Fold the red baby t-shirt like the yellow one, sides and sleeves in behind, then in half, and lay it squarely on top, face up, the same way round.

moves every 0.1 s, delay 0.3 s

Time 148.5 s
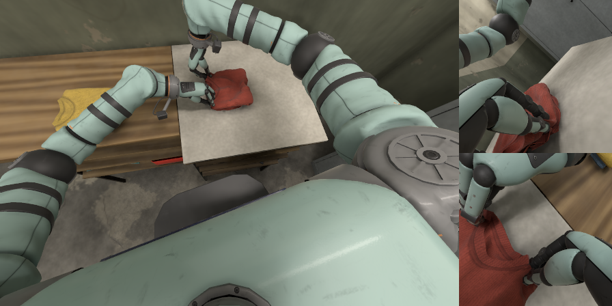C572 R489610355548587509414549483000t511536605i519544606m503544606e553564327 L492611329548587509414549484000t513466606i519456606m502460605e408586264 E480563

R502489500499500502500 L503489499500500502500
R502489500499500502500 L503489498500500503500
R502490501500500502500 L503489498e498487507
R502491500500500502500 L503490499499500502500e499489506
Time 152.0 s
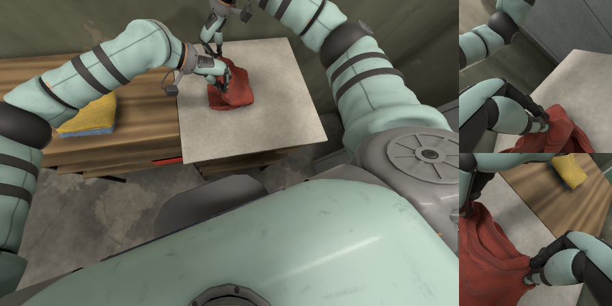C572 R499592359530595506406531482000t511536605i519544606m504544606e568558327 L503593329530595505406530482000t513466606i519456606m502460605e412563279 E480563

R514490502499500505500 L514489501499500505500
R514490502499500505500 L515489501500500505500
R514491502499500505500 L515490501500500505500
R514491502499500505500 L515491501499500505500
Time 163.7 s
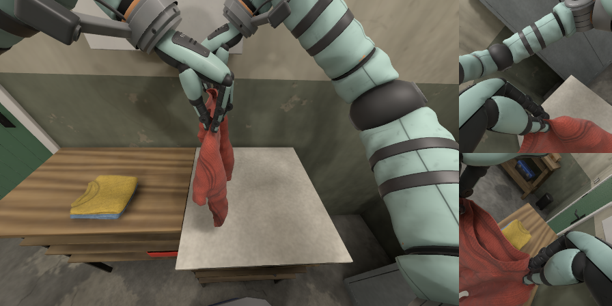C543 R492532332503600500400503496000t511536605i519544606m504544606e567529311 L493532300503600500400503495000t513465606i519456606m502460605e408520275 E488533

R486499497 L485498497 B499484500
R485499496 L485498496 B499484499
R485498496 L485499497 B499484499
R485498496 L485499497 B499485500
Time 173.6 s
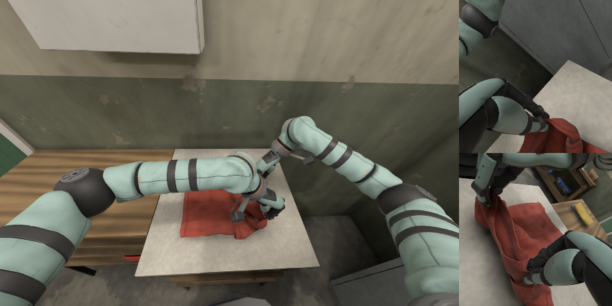C543 R534609331503600501406503467000t511536605i519543606m504544606e605578291 L533608300503600500400503501000t513465606i519457606m502460605e437567289 E488533

R508504498 L507504498501502500500
R506502499500501500500 L505503498
R503501499
L500499499
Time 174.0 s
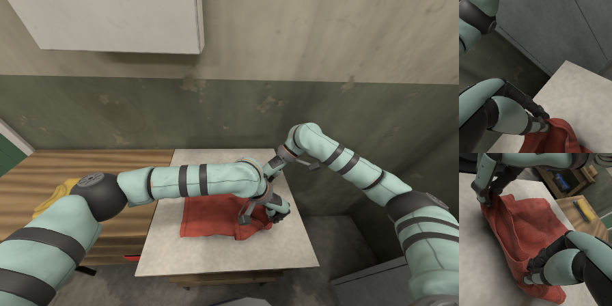C543 R539612331503600501405503470000t511536605i519543606m504544606e608579288 L537612299503600500400503504000t513465606i519457606m502460605e442569289 E488533

hold
hold
hold
hold
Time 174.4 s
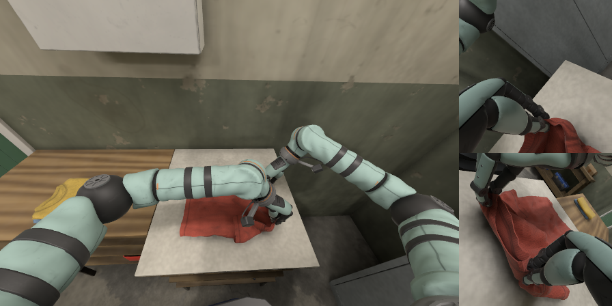C543 R540613331503600501404503471000t511536605i519543606m504544606e609579287 L539613299503600500400503505000t513465606i519457606m502460605e443569288 E488533

E499503
E498519
E495544
E493566
E492570
E495552
hold
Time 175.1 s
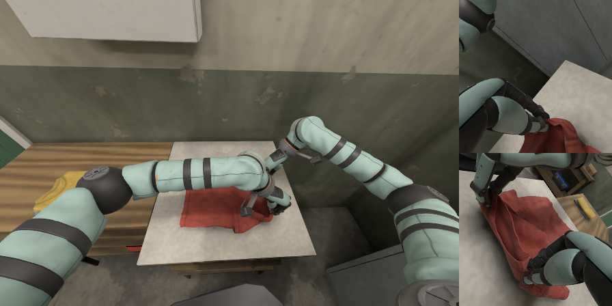C549 R539611333503600501405503469000t511536605i519543606m504544606e608577290 L538611301503600500400503504000t513465606i519457606m502460605e442567289 E487539

hold
hold
hold
hold
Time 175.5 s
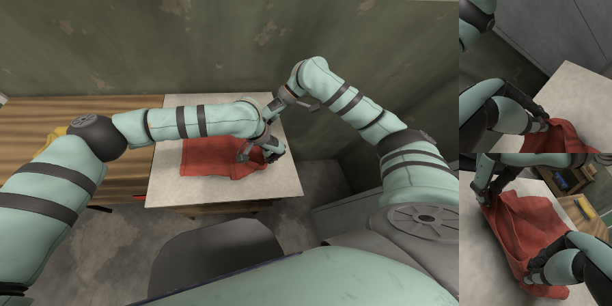C561 R537607336503600501406503467000t511536605i519543606m504544606e606573295 L536607305503600500400503502000t513465606i519457606m502460605e440563291 E486552

hold
R502500499500502500500 L501500499
R504501499500503500500 L503501499500501500500
R506502499500504500500 L505502499
R508503500500505500500 L507503499
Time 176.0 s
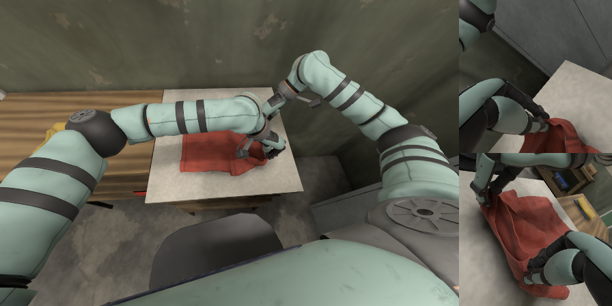C562 R537607337503600501405503469000t511536605i519543606m504544606e607573295 L536607305503600500400503502000t513465606i519457606m502460605e441563291 E486552

R509503500501506500500 L508504499500501499500
R510504499501507500500 L509504500
R511505500500508500500 L510505500500501500500
R512505500500508500500 L510505499500502500500
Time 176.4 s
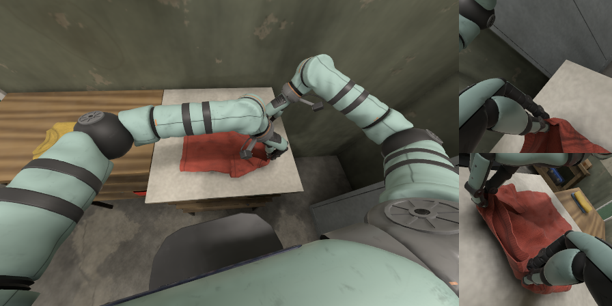C562 R540609337503600501403503476000t511536605i519543606m504544606e610573292 L539609305503600500400503503000t513465606i519457606m502460605e444564290 E486552

R512505500500508499500 L511505499
R512504500500508499500 L511505500501501500500
R511504500500507500500 L510504500
R510504499500507500500e505505491 L509504499
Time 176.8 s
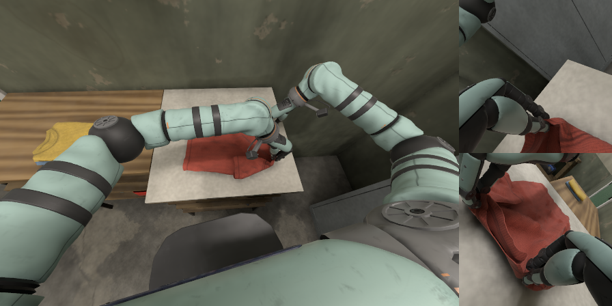C562 R546612337503600500401503488000t511536605i519543606m504544606e613573287 L544612306503600499400503505000t513465606i519457606m502460605e449566290 E486552

R510504499500506500500 L508503499500501500500e511499499
R509502500500505500500 L507502500e510495500
R506501500500504500500 L506501500e508495500
R504501499501503500500 L504501499e507496500
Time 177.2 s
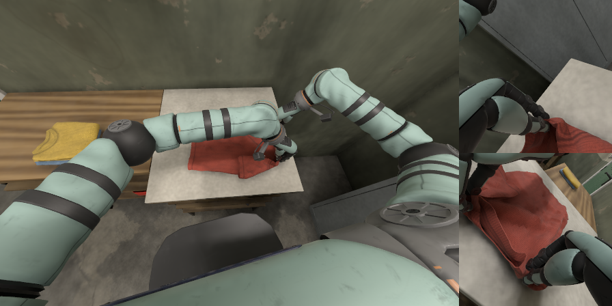C562 R551614338503600500400503498000t511536605i519543606m504544606e616574283 L549614306503600500400503507000t513465606i519457606m502460605e455566289 E486552

R502500499501502499500 L501500499
hold
R499498499500500500500
hold
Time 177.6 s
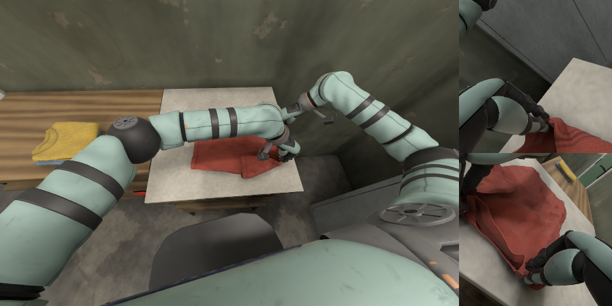C562 R553615338504600500400504503000t511536605i519543606m504544606e617574281 L551615306503600500400503507000t513465606i519457606m502460605e457564289 E486552

hold
R501498498 L501498499t503474489i496518492
R502498498t503516494i498493497m500498498 L502498498t502484494i498510496m502501498e504495500
R502498499t502495499i499508500m500510499 L502499498t501504499i499493500m501488501e504492501
R502498499t501481499i499518500m500516499 L502499499t500517499i499484500m500481500e504494501
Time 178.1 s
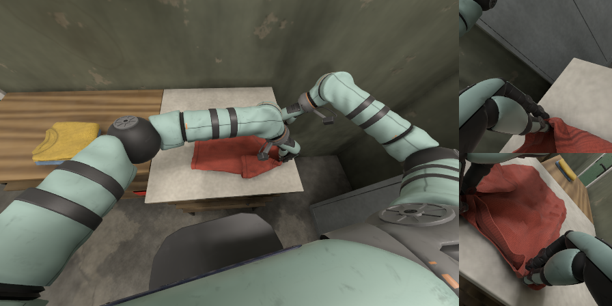C562 R554615338504600500400504503000t511536605i519543606m504544606e618574281 L551615306503600500400503507000t513465606i519457606m502460605e457564289 E486552

R502499499t502477499i499520499m500516499 L502498499t501520498i498479499m501479500e505495500
R502498499i499516499m500512500 L502498498t500518499i499482499e505495500
R502498499t500491499i499506499 L502498498t500508499i499492499m501493500e505495500
R502499498t500498500i500501500 L502498498t500502500i500498500m500498500e505496500
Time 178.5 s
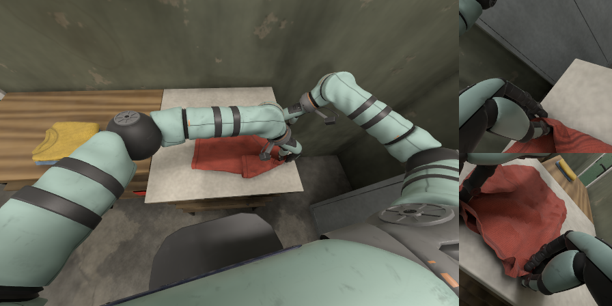C562 R555615338503600500400503503021t513523605i518557606m504558605e618574280 L552615306503600500400503507021t513477605i518445606m502443605e459561289 E486552

R502498498 L502499499e505496500
R502498499 L502499499e505495500
R502498499 L502498498e505495500
R502498499 L502498498e504496499
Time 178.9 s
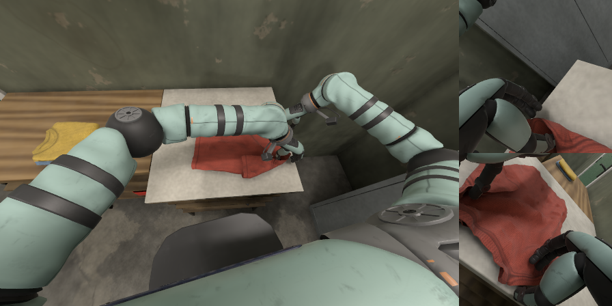C562 R556615338503600500400503503036t513515604i518564605m504564605e619573280 L554615306503600500400503507036t513485604i518436605m503436605e460558290 E486552

R502498498 Le504499499
R502498498 L501498499
hold
R500499499
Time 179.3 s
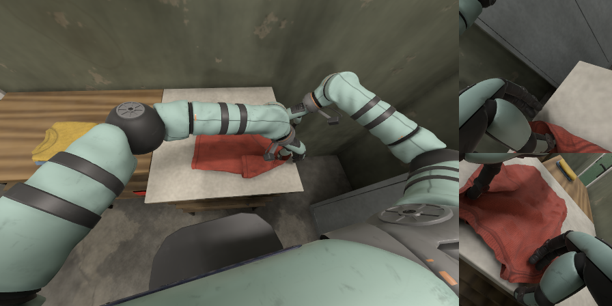C562 R557615338504600500400504503036t513515604i518563605m504564605e619573279 L555615306503600500400503507036t513485604i518436605m503436605e462556290 E486552

hold
hold
R500497499 L500498499
L500498500e504497500
R500497499 L500497501e504494500
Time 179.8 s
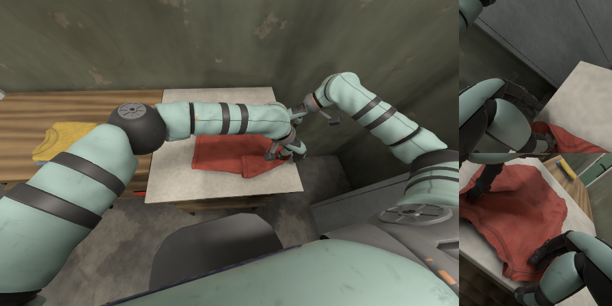C562 R557615338504600500400504503036t513515604i518563605m504564605e619573279 L555615306503600500400503507036t513485604i518436605m503436605e462556290 E486552

R500496499 L500496502e504495499
R500495499 L500495502e503498499
R500495498 L500495502e503500499
R500494499 L500494502
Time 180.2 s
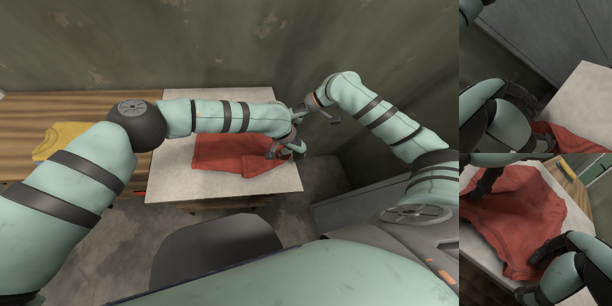C562 R558615338503600500400503503036t513515604i518563605m504564605e619572279 L555615307503600500400503507036t513485604i518436605m503436605e463554290 E486552

R500492499 L499492502
R499491499 L499491502
R499490499500501501500 L498490502500499500500
R499488499500502501500 L498488502500498501500
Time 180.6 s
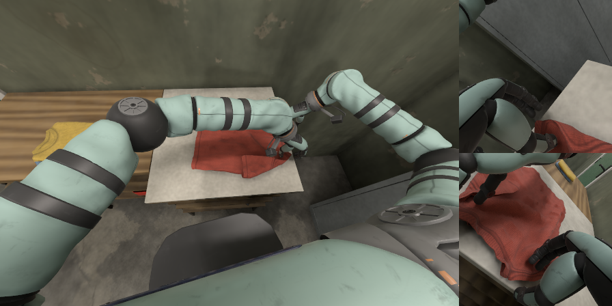C562 R558613338504600500400504503036t513515604i518563605m504564605e620571279 L556613309503600500400503507036t513485604i518436605m503436605e464553290 E486552

R499485499500503501500 L498486501500498501500
R499482500500503502500 L497483501500497501500
R498481500500503502500 L496481501500496502500
R498482501500504501500 L495482501500496501500
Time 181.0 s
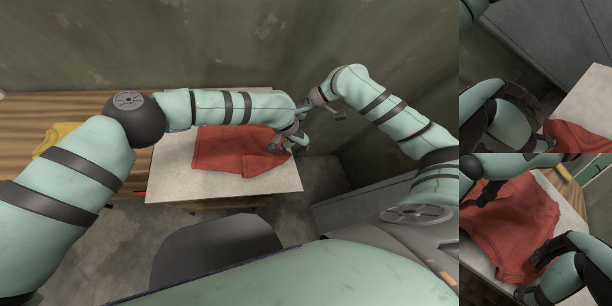C562 R558608338502600500400502506036t513515604i518563605m504564605e621568279 L555608310502600500400502505036t513485604i518436605m503436605e464550290 E486552

R498484501500505501500 L493483502500495501500
R497486501500508501500 L489483503500491501500
R497487502500511500500 L484483502500488500500
R497487502500512500500 L476483503500487500500
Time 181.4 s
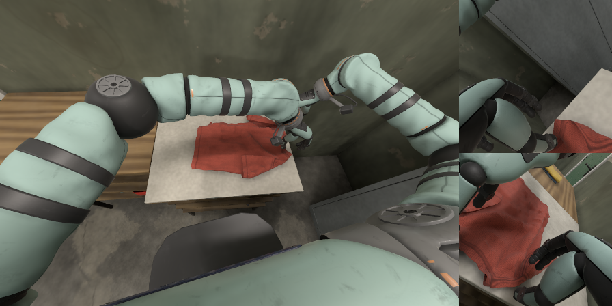C562 R557601339500600500401500512036t513515604i518563605m504564605e622564279 L553601312500600500400500498036t513485604i518436605m503436605e461543291 E486552

R496487503500511500500 L470484504500487500500
R496488504501511500500 L466484504500487500500
R496489504501512500500 L462485504500487500500
R497490503500512500500 L459486504500486500500
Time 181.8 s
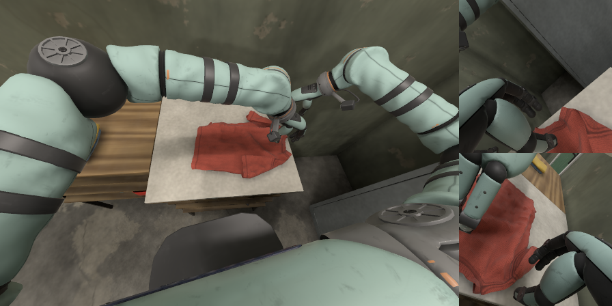C562 R556596340500600499404500529036t513515604i518563605m504564605e623560279 L543594314500600500402500478036t513485604i518436605m503436605e452531292 E486552

R496491503500512500500 L458487504500486501500
R496492504500512500500 L458489504500487501500
R496492504500512500500 L459492505499487500500
R496493503500512500500 L460494505499486500500
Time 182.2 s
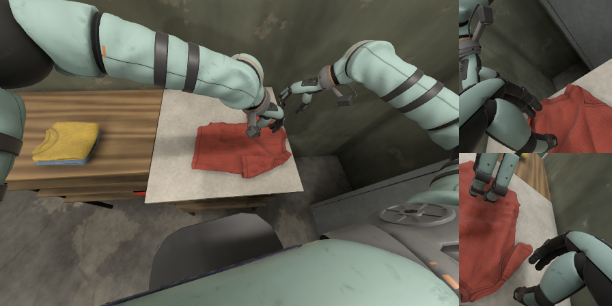C562 R555592343500600500411500547036t513515604i518563605m504564605e624557279 L526588316500600501409500458036t513485604i518436605m503436605e438519289 E486552

R496494502500512500500 L462496504500486501500
R497494502501512500500 L464497504500485501500
R497494502501512500500 L464497504500485501500
R497494502500512500500 L464497504500485501500
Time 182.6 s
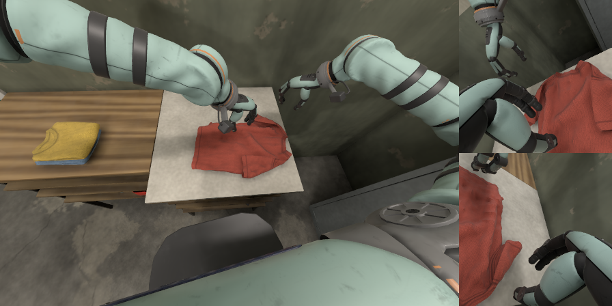C562 R553590345500600499422500562036t513515604i518563605m504564605e624553280 L509586319501600500420500440036t513485604i518436605m503436605e425512285 E486552

R497495502500512500500 L465498504500486501500
R497495502500512500500 L466498504500487500500
R497495502500511500500 L466498503500487500500
R497496501500510500500 L467498503500487501500
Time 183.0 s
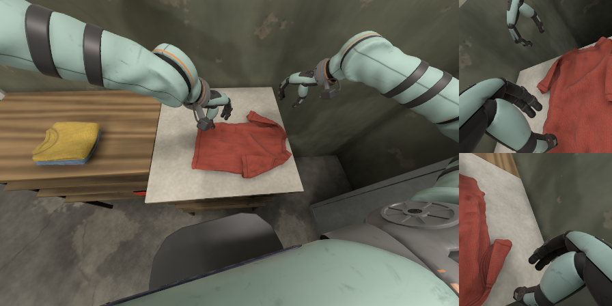C562 R552588346500600500435500576036t513515604i518563605m504564605e623551281 L493585321500600500436500423036t513485604i518436605m503436605e415510280 E486552

R497497501500510500500 L469498503500488501500e487497490
R497497501501509499500 L471498503500489500500e488497490
R497496501501508500500 L472498503500490500500
R497497501500508500500 L474498502500490500500
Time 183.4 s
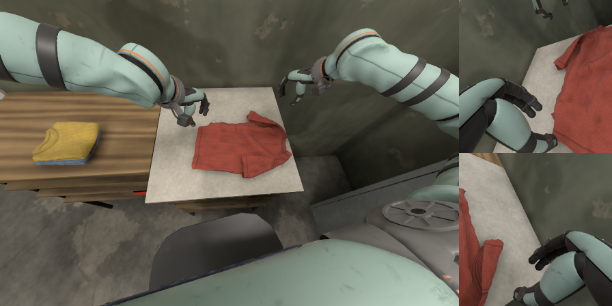C562 R551587348500600500448500586036t513515604i518563605m504564605e622550283 L479585323500600500452500412036t513485604i518436605m503436605e406508275 E486552

R498498500500508500500 L476499502500491501500
R498497500500507500500 L478499502500492501500
R498498500500505500500 L480498502500493500500
R498498500500505500500 L483498501500494500500
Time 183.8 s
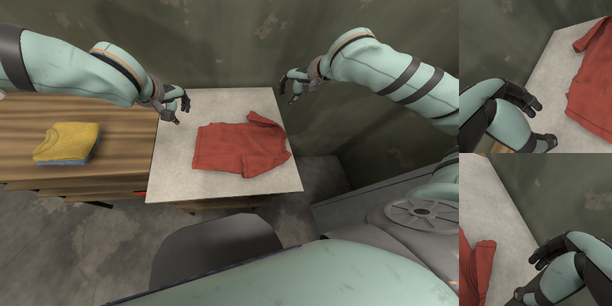C562 R550586349500600500460500592036t513515604i518563605m504564605e621550285 L467585325500600500466500406036t513485604i518436605m503436605e401508270 E486552

R498498500500504500500 L485499500500495500500
R499498499500502499500 L491499500500497500500
hold
hold
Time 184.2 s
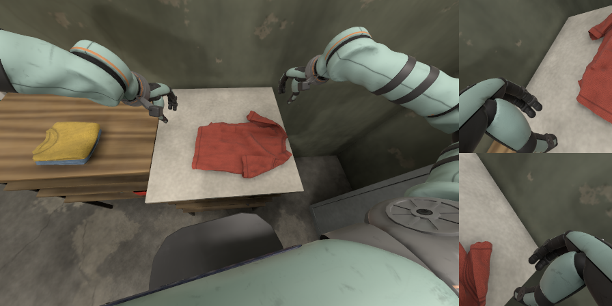C562 R550586349499600500467500594036t513515604i518563605m504564605e620550287 L459585326500600500475500403036t513485604i518436605m503436605e397508267 E486552

hold
hold
L503500500500499501500t500503500i500497500m500497500
L506502502499499501500t500508500i500492500m500492500
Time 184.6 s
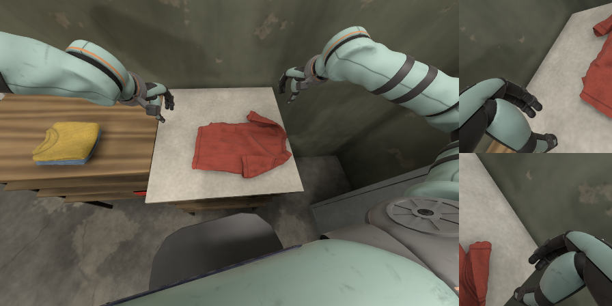C562 R550586349500600500467500595036t513515604i518563605m504564605e620550287 L459585326500600500476500403036t513485604i518436605m503436605e397508267 E486552

L509503504499499501500t500508500i500492500m500492500
L511504505499498501500
L512506506498497502500
L514507506498497502500
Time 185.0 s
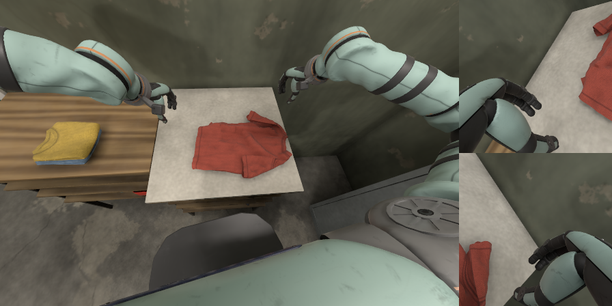C562 R550586349500600500467500595036t513515604i518563605m504564605e620550287 L461586328499600498477498403048t513490604i518430605m503430605e400508270 E486552

L515508507498497502500t500501500
L515510507497497502500
L516511507497497502500
L516512507498496502500e526505515
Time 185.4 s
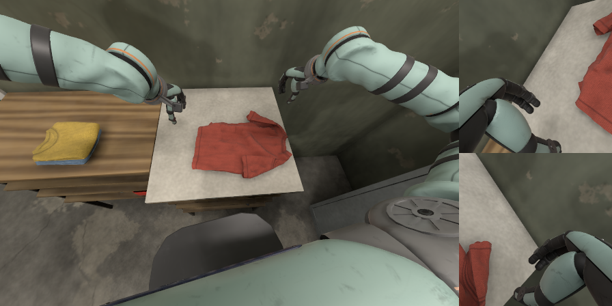C562 R550586349500600500467500595036t513515604i518563605m504564605e620550287 L467590331496600495482494402052t513493604i518428605m503428605e408509276 E486552

L515513506498496502500
L515513506497496502500
L515513505497496502500
L514513504498497503500
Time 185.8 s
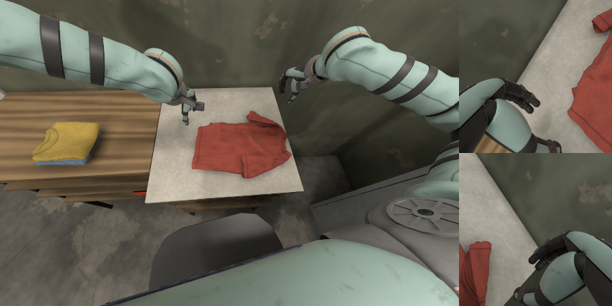C562 R550586349500600500467500595036t513515604i518563605m504564605e620550287 L474596334493599490488489401053t513493604i518428605m503428605e419511282 E486552

L513514504497497503500
L512514504497496503500
L510514503497496503500
L509513502497497502500
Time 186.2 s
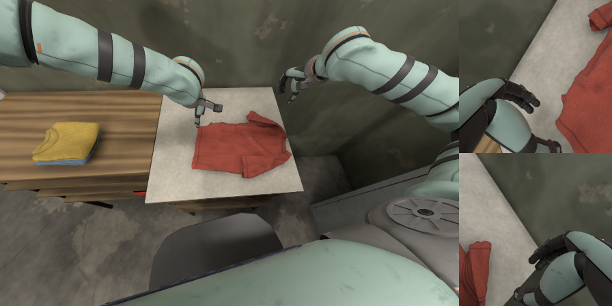C562 R550586349500600500467500595036t513515604i518563605m504564605e620550287 L481603337489598484494483402053t513493604i518428605m503428605e429516287 E486552

L507511501498497502500
L506510501498497502500
L505509501498498501500
L504506500499499501500
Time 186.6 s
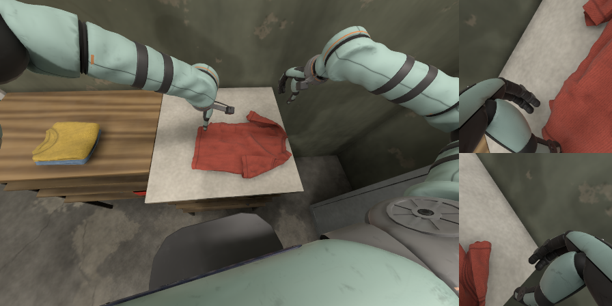C562 R550586349500600500467500595036t513515604i518563605m504564605e620550287 L485609338486597478500478402053t513493604i518428605m503428605e437522290 E486552

L502503499500499501500
hold
hold
hold
